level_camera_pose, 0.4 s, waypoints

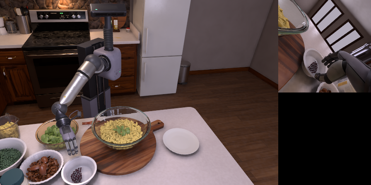R -271 724 648, 13 96 -23, 47 -27 -84, 36, tips 12 15 104, 18 64 105, 3 64 105, -10 64 102. Camera 827, 2 53 85, 100 -4 0
R432681412513596477547473416036t500500500i500500500m500500500r500500500

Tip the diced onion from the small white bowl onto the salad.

R432685412513596477547473416035r500501500
